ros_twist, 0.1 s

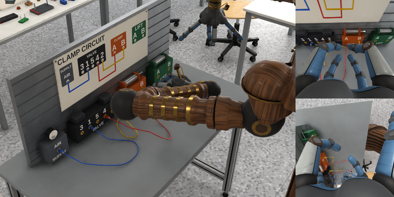R 623 -381 314, 0 0 -100, -65 76 0, 40, tips 0 -30 163, 146 0 158, 0 30 163, -146 0 157. L 656 -21 214, 91 -2 -41, 28 -71 64, 36, tips 0 28 179, 27 0 179, 0 -28 179, -27 0 179. Base. Camera -217 1160 1286, 50 -62 -61, -78 -63 0

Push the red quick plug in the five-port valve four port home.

right_twist: {linear: {x: 0.001, y: 0.004, z: 0.001}, angular: {x: 0.00, y: 0.00, z: 0.00}}
right_gripper: {position: 0.040}
right_thumb: {thumb_x: 0.000, thumb_y: 0.000, thumb_z: 0.000}
right_index: {index_x: 0.000, index_y: 0.000, index_z: 0.000}
right_middle: {middle_x: 0.000, middle_y: 0.000, middle_z: 0.000}
right_ring: {ring_x: 0.000, ring_y: 0.000, ring_z: 0.000}
left_twist: {linear: {x: 0.100, y: 0.225, z: -0.100}, angular: {x: 0.01, y: -0.19, z: 0.08}}
left_gripper: {position: 0.031}
left_thumb: {thumb_x: 0.000, thumb_y: 0.000, thumb_z: 0.000}
left_index: {index_x: 0.000, index_y: 0.000, index_z: 0.000}
left_middle: {middle_x: 0.000, middle_y: -0.010, middle_z: 0.003}
left_ring: {ring_x: 0.000, ring_y: 0.000, ring_z: 0.000}
cmd_vel: {linear: {x: 0.000, y: 0.000}, angular: {z: 0.00}}
